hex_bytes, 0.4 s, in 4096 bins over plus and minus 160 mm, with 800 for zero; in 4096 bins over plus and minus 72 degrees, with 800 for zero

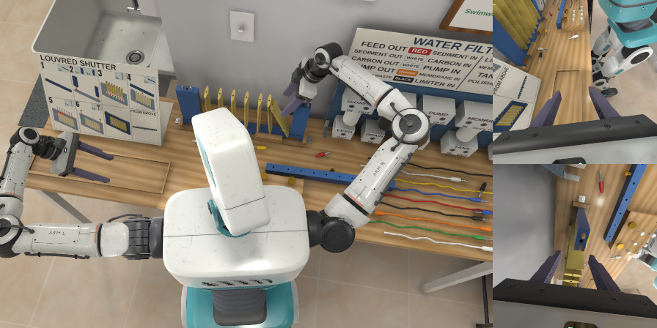R 135 1109 737, -36 93 2, -14 -3 -99, 70. L -450 1194 538, 67 75 -1, -1 0 -100, 70. Base. Camera 2106, 0 91 42, 100 0 0

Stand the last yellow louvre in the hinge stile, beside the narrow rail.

8C58257B48127FB82674884A78283B7E1802827748800800811
